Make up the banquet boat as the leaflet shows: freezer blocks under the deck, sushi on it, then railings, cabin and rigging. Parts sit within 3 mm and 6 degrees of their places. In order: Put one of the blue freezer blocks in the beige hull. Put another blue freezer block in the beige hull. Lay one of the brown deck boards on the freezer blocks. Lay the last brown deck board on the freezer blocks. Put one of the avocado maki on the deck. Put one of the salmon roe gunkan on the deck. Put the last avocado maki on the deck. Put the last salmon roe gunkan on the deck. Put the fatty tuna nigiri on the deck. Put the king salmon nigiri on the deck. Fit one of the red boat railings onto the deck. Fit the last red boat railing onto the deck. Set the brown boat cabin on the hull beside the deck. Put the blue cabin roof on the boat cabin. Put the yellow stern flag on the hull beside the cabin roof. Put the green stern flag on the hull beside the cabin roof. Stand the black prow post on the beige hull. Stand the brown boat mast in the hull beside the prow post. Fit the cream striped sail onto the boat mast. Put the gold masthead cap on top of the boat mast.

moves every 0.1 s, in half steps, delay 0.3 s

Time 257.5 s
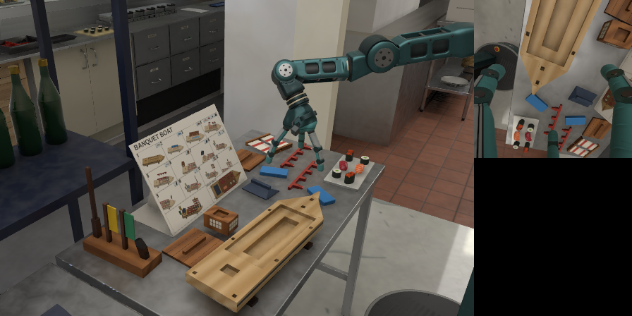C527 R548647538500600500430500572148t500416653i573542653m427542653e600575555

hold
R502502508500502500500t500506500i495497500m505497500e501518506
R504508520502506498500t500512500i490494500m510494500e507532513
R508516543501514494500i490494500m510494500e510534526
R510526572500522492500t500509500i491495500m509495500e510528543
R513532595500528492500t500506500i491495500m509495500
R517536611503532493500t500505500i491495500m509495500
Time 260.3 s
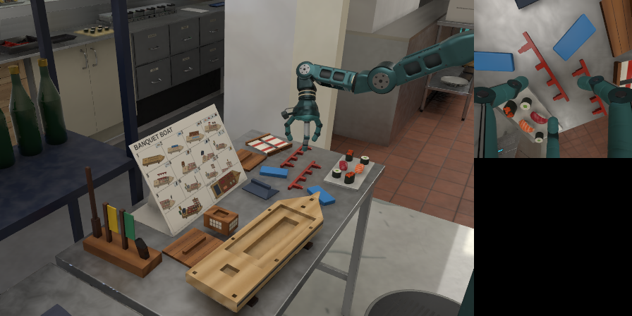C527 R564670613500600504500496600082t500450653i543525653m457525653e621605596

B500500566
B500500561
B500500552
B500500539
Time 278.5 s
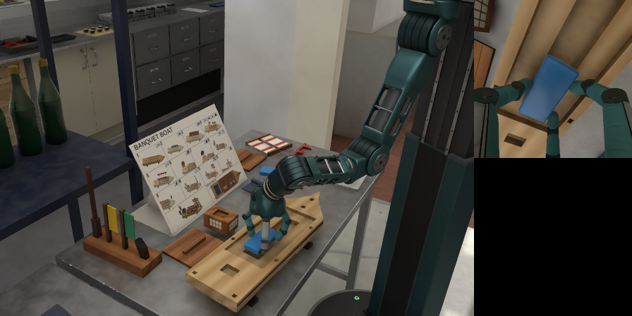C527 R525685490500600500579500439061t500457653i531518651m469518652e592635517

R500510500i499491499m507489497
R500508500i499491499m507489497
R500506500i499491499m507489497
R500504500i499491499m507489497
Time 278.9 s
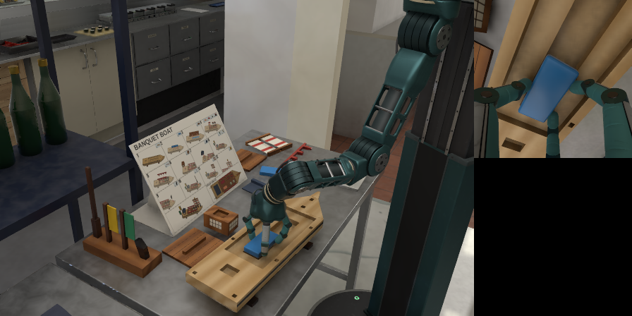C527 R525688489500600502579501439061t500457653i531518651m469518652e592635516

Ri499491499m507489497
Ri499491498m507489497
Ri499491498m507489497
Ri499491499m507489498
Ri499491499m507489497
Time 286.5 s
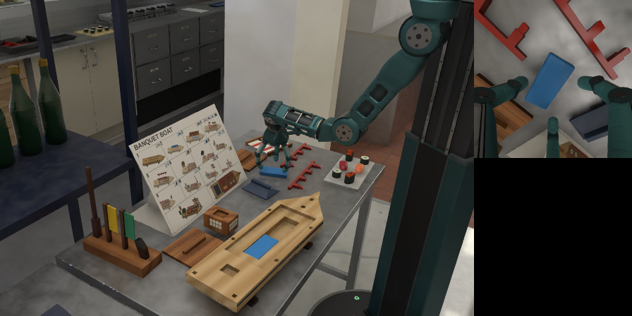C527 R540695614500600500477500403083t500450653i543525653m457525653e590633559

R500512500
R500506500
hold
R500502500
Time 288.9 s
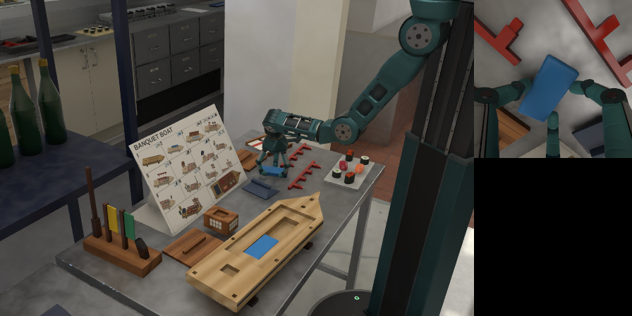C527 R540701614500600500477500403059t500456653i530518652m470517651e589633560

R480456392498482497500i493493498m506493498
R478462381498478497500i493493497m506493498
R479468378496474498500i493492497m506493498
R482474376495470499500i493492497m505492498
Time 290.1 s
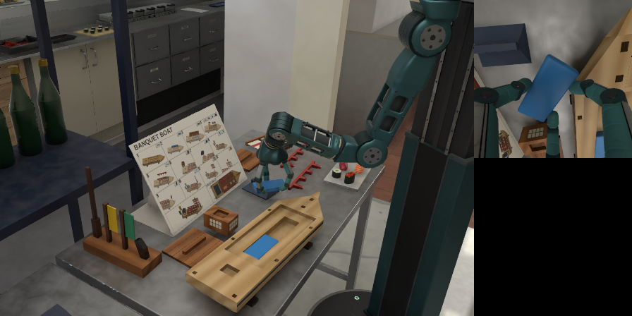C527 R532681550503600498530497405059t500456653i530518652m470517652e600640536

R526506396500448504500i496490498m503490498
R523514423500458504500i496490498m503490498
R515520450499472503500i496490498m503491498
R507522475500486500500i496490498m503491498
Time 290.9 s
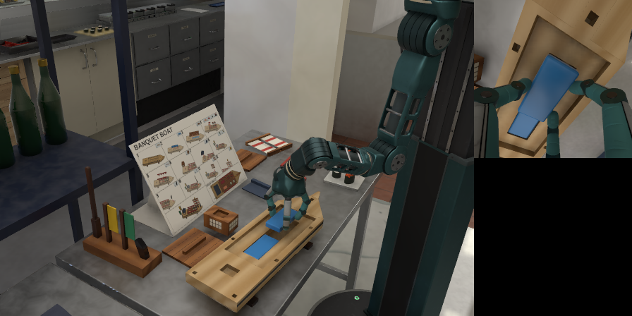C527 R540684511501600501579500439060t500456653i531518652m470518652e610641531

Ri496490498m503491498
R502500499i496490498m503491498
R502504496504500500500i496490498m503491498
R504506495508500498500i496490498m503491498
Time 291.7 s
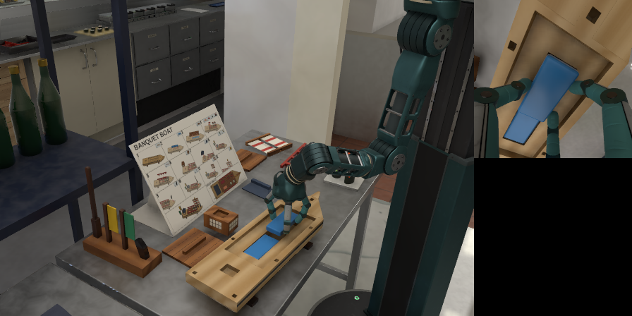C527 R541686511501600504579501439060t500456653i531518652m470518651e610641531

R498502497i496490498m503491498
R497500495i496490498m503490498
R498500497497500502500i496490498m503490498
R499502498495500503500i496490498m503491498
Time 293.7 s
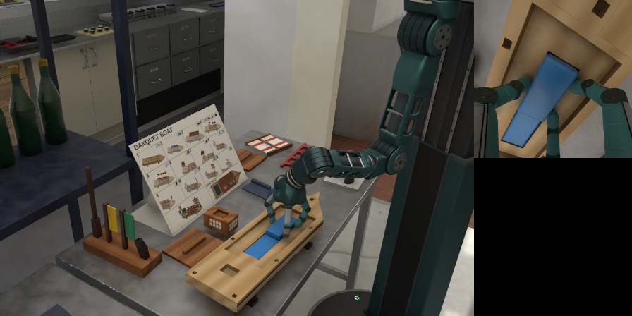C527 R541689510499600501580501439062t500454653i531518651m469518651e612642532

Rt500498499i510506501m490506501
Rt500502500i509505501m491505501
Rt500504500i507504501m493504501
hold
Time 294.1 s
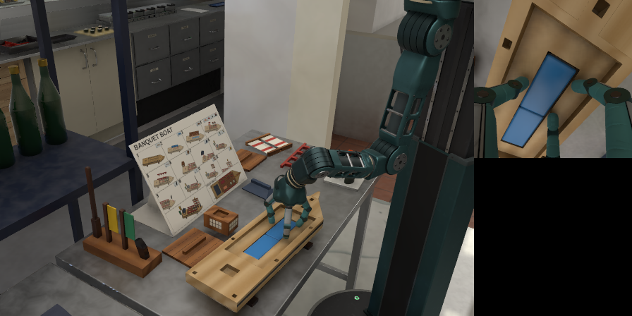C527 R541689510499600501580501439071t500451652i536521651m464521651e612642532

hold
R500492500
R502478499i502501501m499501501
R500456496497502502500i498499500m503499500
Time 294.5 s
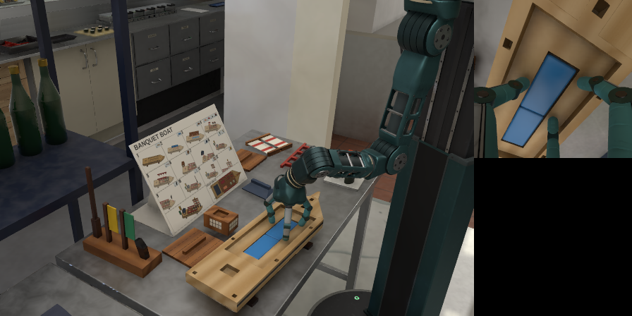C527 R541688510499600501579501439080t500453652i542524652m457525652e612642532

R500440488490506503500i496498500m504498500
R504438475477518508500m504498499
R507446459463528512500i497498500
R510456448454538512500
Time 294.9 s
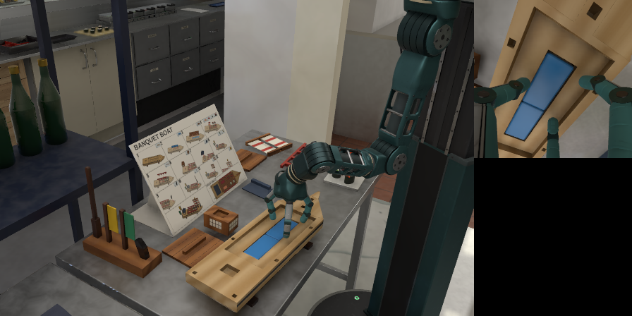C527 R541684510498600500579501439083t500454652i544526653m456526653e611642531

R510466448453540511500
R507480468471524505500
R503492489489508501500
R499500498
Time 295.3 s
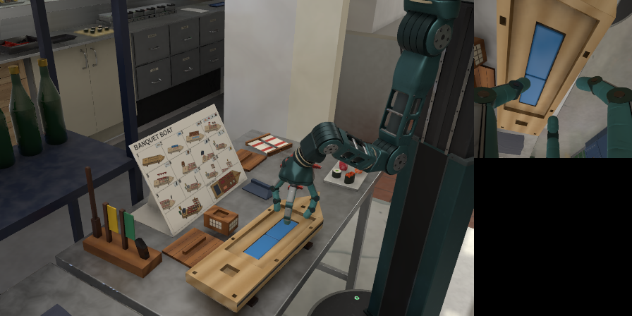C527 R542671501488596476566490425077t500454652i541523653m459523652e612642532

hold
Rt500502500i497498499m502499500
R501498495496506500500t500508500i492496499m507496500
R504496486487512501500t500512500i489494500m510494500
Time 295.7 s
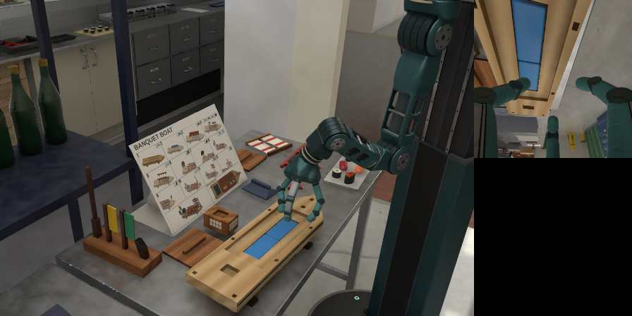C527 R543669497482592465557482420076t500454652i540523653m460523652e614642533

R506490474475524500500t500512500i490494500m510494500
R509484463466536501500t500512500i490494500m510494500
R512480452456546500500t500507500i494497500
R513476446450550496500t500506499i492495498m508496498
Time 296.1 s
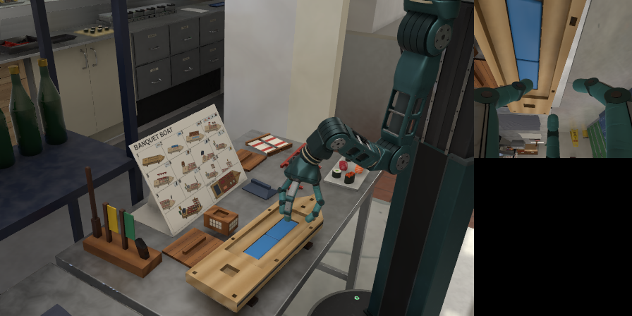C527 R543668495480590462554478419064t500460652i534520652m465520652e614642533

R514474444447552491500t500501500i499499500m501499500
R513472442446554487500t500501500i499499500m501499500
R514470444451552482500t500509497i490494496m510494496
R515470445453550478500t500501501i500500501m500500501
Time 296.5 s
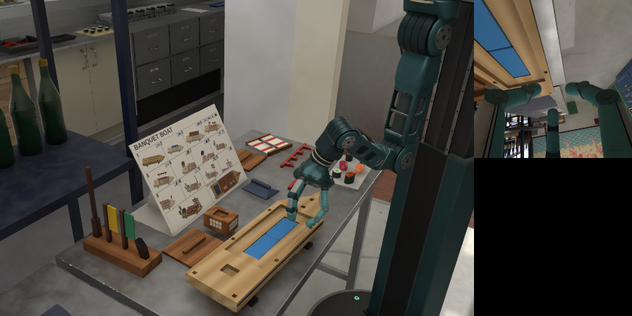C527 R545664485465576445526452417041t500472652i525514652m474515652e618642535

R512472449458546478500t500502499i496498499m503498499
R512476456465540479500t500507498i491495497m509495497
R509480467474528483500t500498501i503501501m499501501
R505488481484516488500
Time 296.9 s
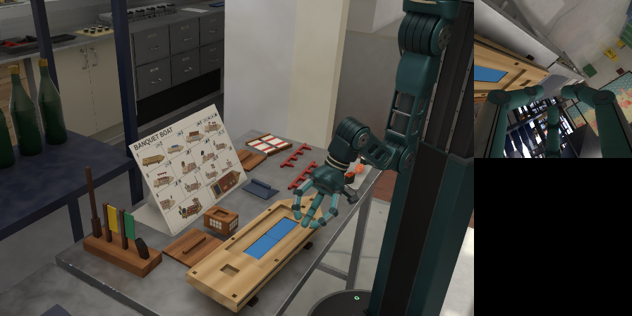C527 R547657472449558437489423438028t500477651i518511650m481511650e619642535

R502494492493506492500
hold
R498500501500500500500
hold
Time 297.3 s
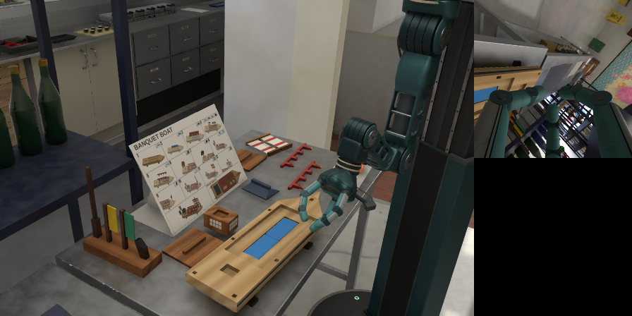C527 R549653465442553438467415459029t500476652i519511651m481511651e617642532

B500500499
B503500494
B507500484
B512500472
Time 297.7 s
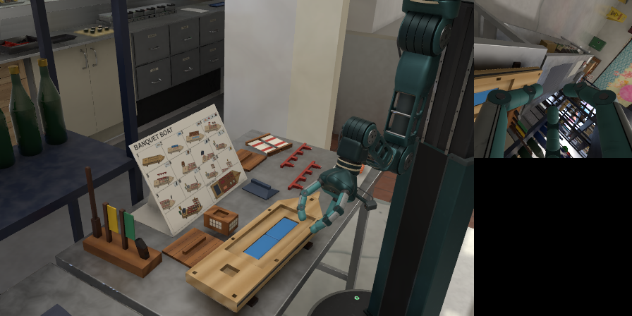C527 R549652464442553438465415460035t500474653i523513652m478513652e616642532

R496502500 B517499461
B522499450
B526499443
B529498436
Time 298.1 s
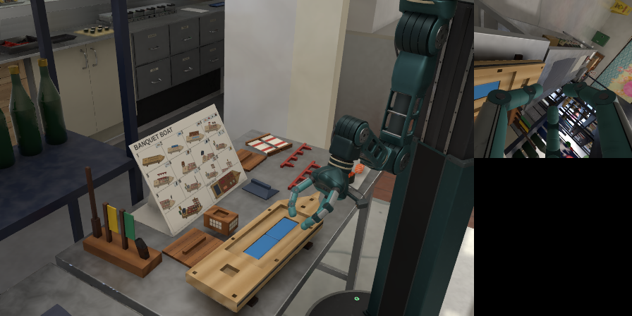C527 R542652468438553442463415462035t500474653i523513652m478513652e613642532

R498500501 B531498428
B533498425
B534498424
B534497422
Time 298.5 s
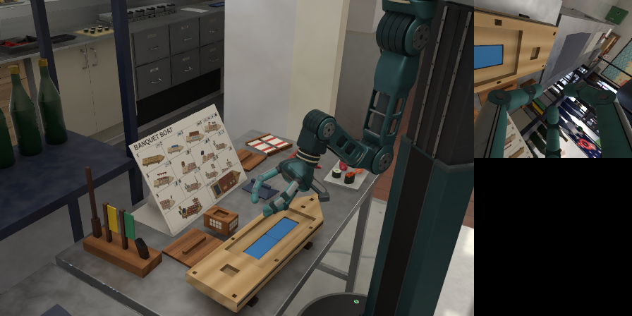C527 R518652483429553454457415469035t500474653i523513652m478513652e601642532

R499500502 B534497423
B533498428
B531498432
B528498436
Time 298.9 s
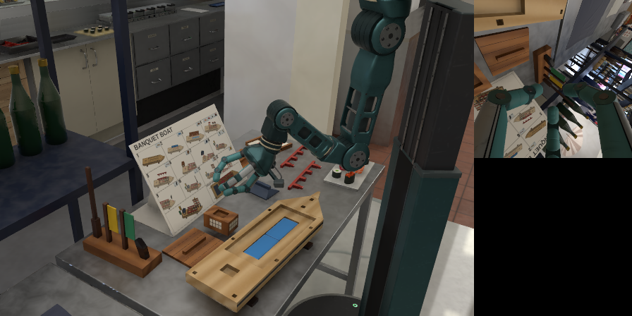C527 R493652508420553472451415480036t500474653i523513652m478513652e585642536

B524498445
B520499455
B516499465
R503498497 B512499475
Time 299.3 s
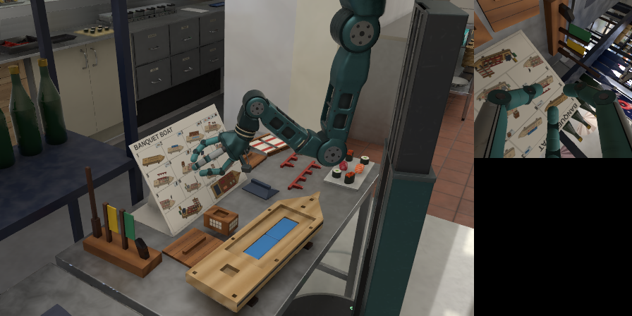C527 R475653534416553489448415491036t500474653i523513652m478513652e572642543

B506499486
hold
hold
R502502492494506500500 B500500500
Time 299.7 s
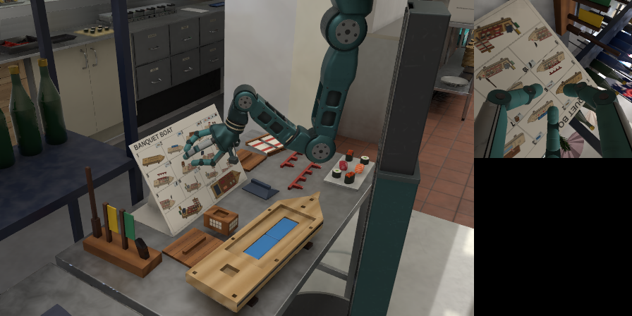C527 R469652548415553497447415496036t500474653i523513652m478513652e565642548

R500510485488512499500
R499520475479522494500
R498526462467534491500
R501530451460544489500
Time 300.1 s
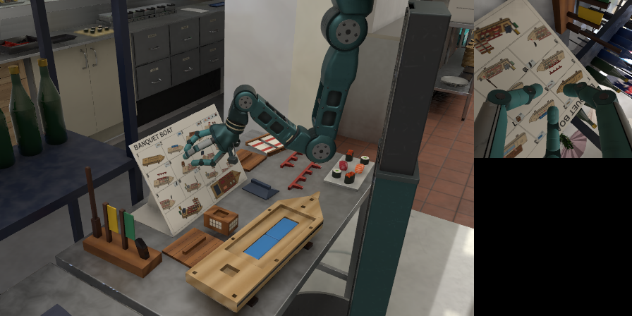C527 R470653547415553498447415500036t500474653i523513652m478513652e565642548

R503534445456548486500
R503534443453552481500
R503534443455554475500
R505534443456554471500
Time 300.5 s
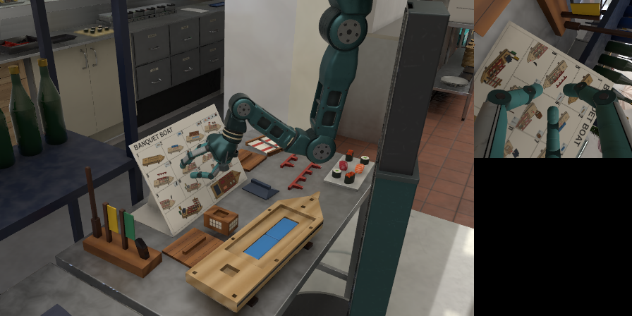C527 R470659538420560507446424536036t500474653i523513652m478513652e565642547

R505534443457554467500
R505534443460554464500
R507532444465554461500
R510532447467552460500
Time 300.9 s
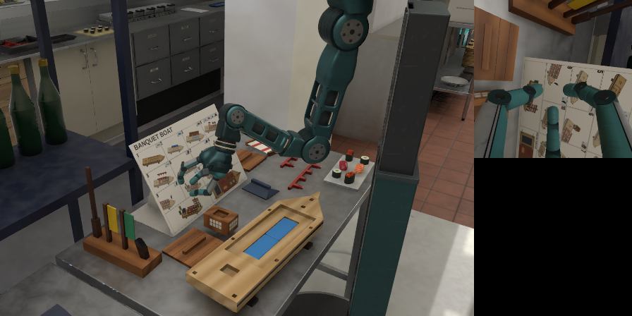C527 R471667526438577514458452577036t500474653i523513652m478513652e559641545

R510532449470550459500
R511532451474546458500
R510532455478542461500
R510534465482532468500
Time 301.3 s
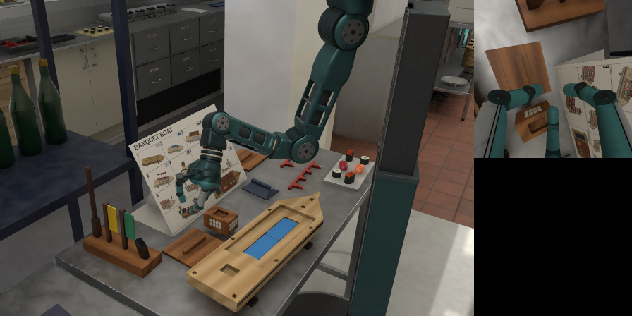C527 R474675513469594511485483597036t500474653i523513652m478513652e550639542

R509534475487520478500
R505528489494510490500
R501518496
R502508501
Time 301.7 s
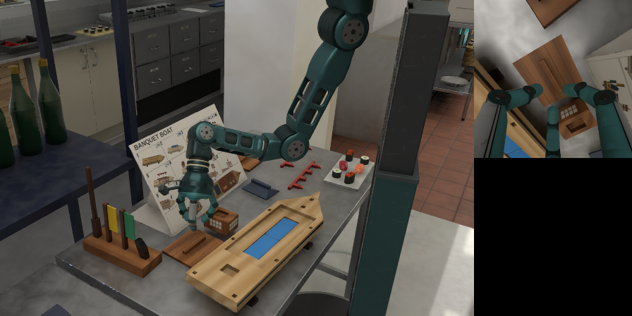C527 R477682504497600502510499599036t500474653i523513652m478513652e543637539

hold
hold
hold
R496512501498500499500
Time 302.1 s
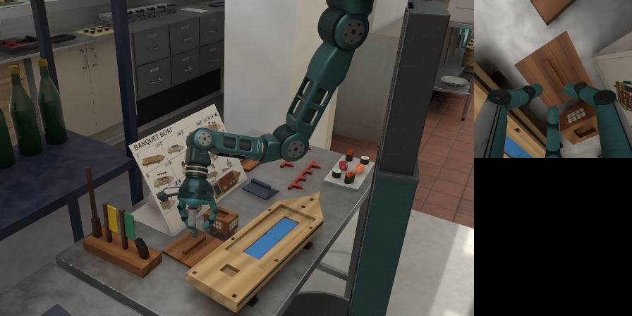C527 R477686503500600501513500599036t500474653i523513652m478513652e542637539

R493526502498498499500
R493536502
R495540503500498500500
R498542501
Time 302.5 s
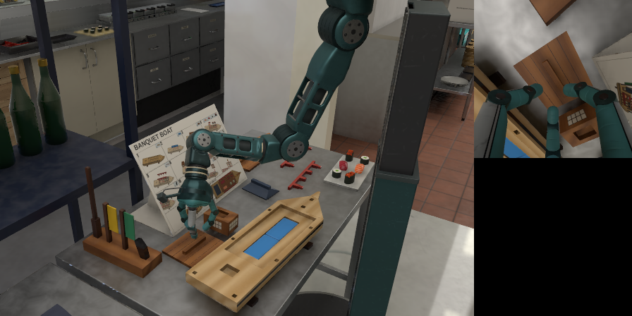C527 R477688503500600500513500599036t500474653i523513652m478513652e542637539

R500538500500498500500
R500530500
R500522500
R500514500
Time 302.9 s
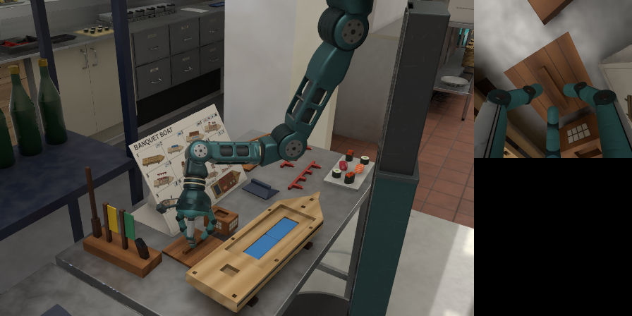C527 R476696504500600500512500599036t500474653i523513652m478513652e541636539

R500508500
R500504500
hold
hold
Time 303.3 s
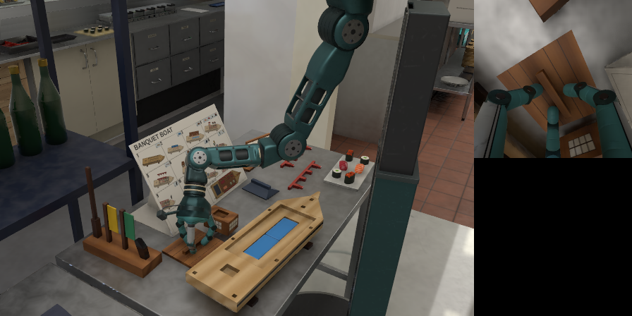C527 R476701504500600500511500599035t500474653i523513652m478513652e541636539

Rt500506500i496498500m504498500
Rt500511500i491495500m509495500
Rt500512500i490494500m510494500
Rt500503499i497498499m503498499
Rt500507495i491495494m510494494
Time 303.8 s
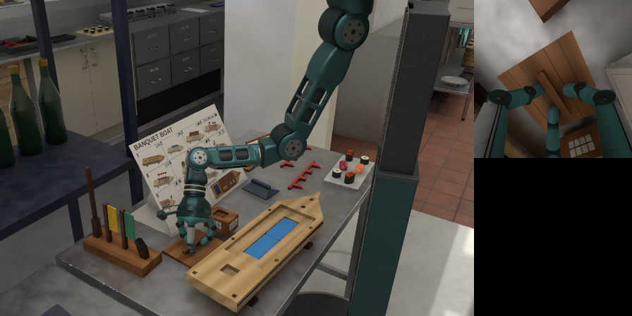C527 R475701504500600499511501599032t500476653i521512652m479512652e541636539

Rt500513492i484490489m516491489
R501498502
R502488501t500509495i485491491
R503470497498500499500t500507496
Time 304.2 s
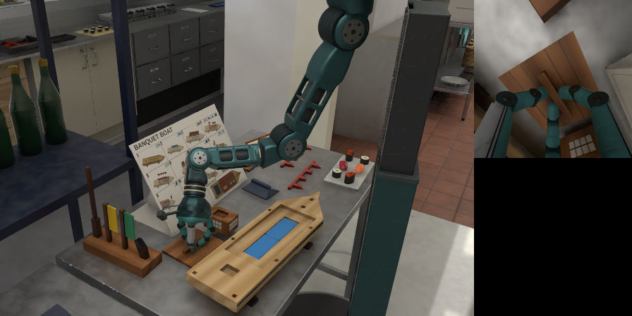C527 R476701504500600500511500599015t500485651i515509651m487508650e541636539

R509446490494498498500
R522424481492498498500t500506497i483490490
R534406474490496499500t500508496i481489488m512493492
R554408469
